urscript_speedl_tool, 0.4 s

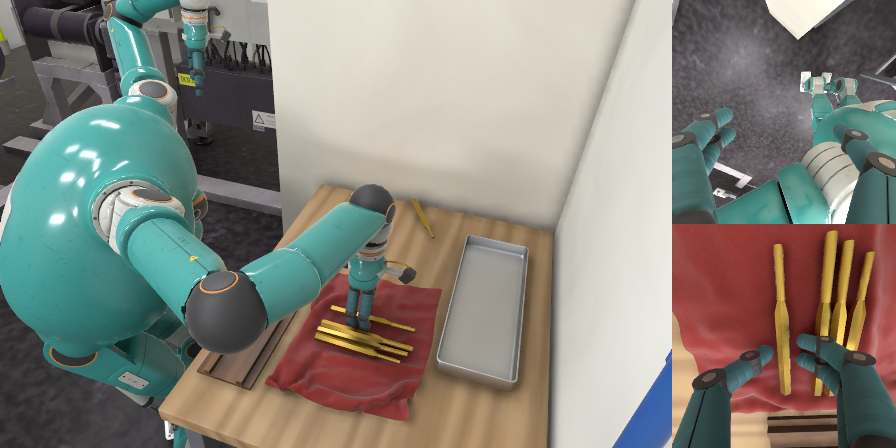R 58 682 636, 0 100 -1, -33 -1 -94, 24, tips 0 -20 145, 12 21 146, -12 21 146. L -344 482 1230, -9 99 -3, 25 -1 -97, 106, tips 0 62 145, 12 -61 146, -12 -61 146. Base. Camera 1583, 1 60 80, 100 -1 0

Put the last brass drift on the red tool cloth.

speedl(in_tool([0.005, -0.054, -0.093, 0.04, -0.01, 0.21]), a=5) # right
rq_move(206) # right
set_thumb([0.000, -0.012, 0.006]) # right
set_index([0.000, 0.009, 0.003]) # right
set_middle([0.000, 0.009, 0.003]) # right
speedl(in_tool([0.000, 0.000, 0.000, 0.00, 0.00, 0.00]), a=5) # left
rq_move(39) # left
set_thumb([0.000, 0.000, 0.000]) # left
set_index([0.000, 0.000, 0.000]) # left
set_middle([0.000, 0.000, 0.000]) # left
set_base([0.000, 0.000, 0.000])
